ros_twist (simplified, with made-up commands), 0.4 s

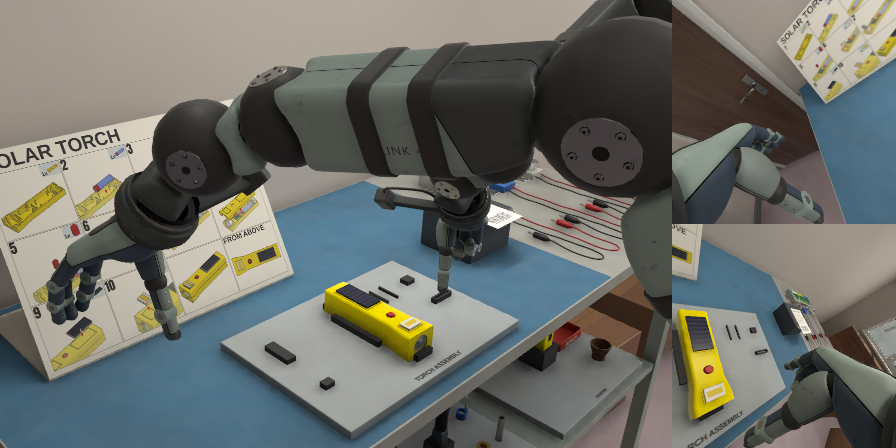R 429 -203 139, 0 1 -100, 4 -100 -1, 59, tips 13 -11 103, 13 86 105, 5 36 63, -8 34 56. L 633 203 242, 0 0 -100, -100 0 0, 81, tips 13 10 103, 18 -89 104, 3 -89 105, -11 -90 102. Base. Camera 258 658 602, 33 -84 -43, -93 -38 3

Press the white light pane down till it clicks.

right_twist: {linear: {x: -0.056, y: -0.033, z: 0.089}, angular: {x: 0.01, y: 0.00, z: 0.62}}
right_gripper: {position: 0.060}
right_thumb: {thumb_x: 0.000, thumb_y: 0.000, thumb_z: 0.000}
right_index: {index_x: 0.000, index_y: 0.000, index_z: 0.000}
right_middle: {middle_x: 0.000, middle_y: 0.000, middle_z: 0.000}
right_ring: {ring_x: 0.000, ring_y: 0.000, ring_z: 0.000}
left_twist: {linear: {x: -0.001, y: -0.001, z: 0.000}, angular: {x: 0.00, y: 0.00, z: 0.00}}
left_gripper: {position: 0.081}
left_thumb: {thumb_x: 0.000, thumb_y: 0.000, thumb_z: 0.000}
left_index: {index_x: 0.000, index_y: 0.000, index_z: 0.000}
left_middle: {middle_x: 0.000, middle_y: 0.000, middle_z: 0.000}
left_ring: {ring_x: 0.000, ring_y: 0.000, ring_z: 0.000}
cmd_vel: {linear: {x: 0.000, y: 0.000}, angular: {z: 0.000}}
